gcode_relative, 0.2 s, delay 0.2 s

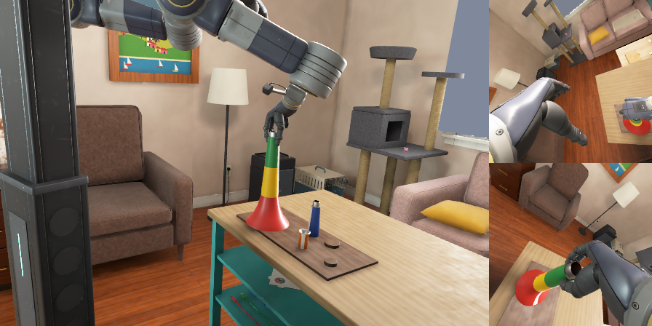R 535 -159 1057, 1 2 -100, 48 88 2, 31, tips 17 22 124, 24 69 125, 6 68 124, -10 43 56, -22 42 51. L 562 -41 1380, 0 0 -100, -100 0 0, 96, tips 15 12 123, 21 -106 124, 4 -106 125, -13 -107 122, -28 -104 102. Camera -451 -765 1272, 78 57 -25, 60 -80 6

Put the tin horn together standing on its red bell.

T1 G91 G1 X-0.2 Y-0.4 Z3.6 A0.0 B0.0 C0.0 S15.9
T2 G91 G1 X0.0 Y-0.1 Z0.0
